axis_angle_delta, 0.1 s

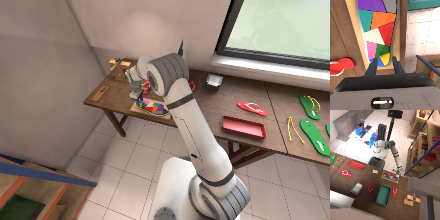R 461 492 65, 1 1 -100, -100 1 -1, 42. Base. Camera -5 172 685, 58 17 -80, 28 -96 0

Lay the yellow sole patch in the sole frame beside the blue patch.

position: -0.8 -1.1 3.1; rotation: 0.38 -0.37 0.85 11.0; gripper: 8.0
base: 0.0 0.0 0.0
